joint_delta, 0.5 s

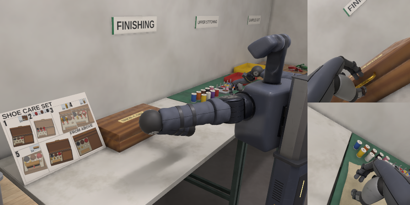R joints 81 80 -77 108 -104 55 -152, 548 -379 134, 8 9 -99, 99 9 9, 25, tips 15 27 124, 24 67 125, 6 67 125, -10 40 66, -22 39 59. L joints 80 75 -121 141 -30 -90 112, 474 320 92, 71 22 -66, -63 -20 -75, 24, tips 15 -28 125, 24 -66 125, 6 -66 125, -10 -40 66, -21 -39 59. Torso joints 597. Base. Camera -630 1065 680, 79 -52 -33, -55 -84 3

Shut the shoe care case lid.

R498500499500498497500500t500500500i500500500m500500501r500500500l501500499 L570482416496505486527499t500500500i500500500m500500500r500500500l500500500 T502 B500500500
